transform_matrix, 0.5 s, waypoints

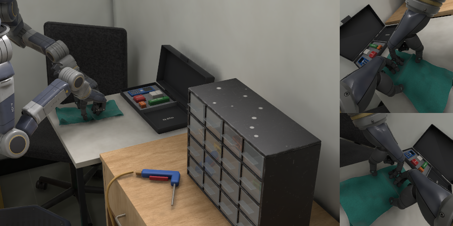R 370 26 -4, -9 12 -99, 77 64 1, 39, tips 15 20 125, 23 74 126, 6 74 125, -10 40 66, -21 39 59. L 358 94 -5, -5 -15 -99, -94 35 0, 39, tips 15 -19 124, 24 -74 126, 6 -74 124, -10 -40 66, -22 -39 60. Base. Camera 314 -1838 996, 17 86 -48, 98 -19 0
right matrix: -0.631 0.770 -0.091 0.370 0.761 0.638 0.119 0.026 0.150 0.006 -0.989 -0.004; gripper: 0.039; thumb: 0.015 0.020 0.125; index: 0.023 0.074 0.126; middle: 0.006 0.074 0.125; ring: -0.010 0.040 0.066; little: -0.021 0.039 0.059
left matrix: -0.346 -0.937 -0.050 0.358 -0.925 0.350 -0.146 0.094 0.154 -0.004 -0.988 -0.005; gripper: 0.039; thumb: 0.015 -0.019 0.124; index: 0.024 -0.074 0.126; middle: 0.006 -0.074 0.124; ring: -0.010 -0.040 0.066; little: -0.022 -0.039 0.060
base: 0.000 0.000 0.000

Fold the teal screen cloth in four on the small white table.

right matrix: -0.630 0.770 -0.097 0.369 0.762 0.638 0.116 0.026 0.151 -0.001 -0.988 -0.006; gripper: 0.017; thumb: 0.015 0.031 0.125; index: 0.023 0.060 0.126; middle: 0.006 0.064 0.125
left matrix: -0.345 -0.937 -0.056 0.357 -0.926 0.350 -0.144 0.095 0.154 0.002 -0.988 -0.006; gripper: 0.021; thumb: 0.015 -0.028 0.124; index: 0.024 -0.062 0.126; middle: 0.006 -0.067 0.125; little: -0.021 -0.039 0.060
